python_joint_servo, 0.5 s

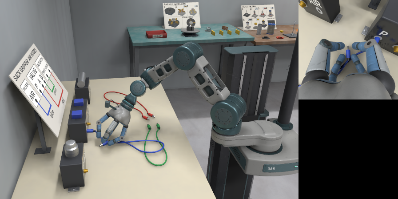R joints 93 38 37 101 -42 18 88, -88 -652 34, 32 -61 -73, -87 12 -48, 35, tips 0 -28 158, 28 0 157, 0 26 157, -28 0 157. Torso joints 546. Base. Camera 971 -611 747, -88 13 -45, 15 99 0
arm.servo_j([1.629, 0.660, 0.637, 1.762, -0.735, 0.313, 1.532])
arm.gripper.move(0.035)
arm.move_thumb(0.000, -0.028, 0.158)
arm.move_index(0.028, 0.000, 0.157)
arm.move_middle(0.000, 0.026, 0.157)
arm.move_ring(-0.028, 0.000, 0.157)
torso.move(0.546)
base.move(0.000, 0.000, 0.000)

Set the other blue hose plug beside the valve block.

arm.servo_j([1.633, 0.673, 0.642, 1.787, -0.742, 0.303, 1.508])
arm.gripper.move(0.039)
arm.move_thumb(0.000, -0.027, 0.158)
arm.move_index(0.028, 0.000, 0.158)
arm.move_middle(0.000, 0.030, 0.158)
arm.move_ring(-0.028, 0.000, 0.158)
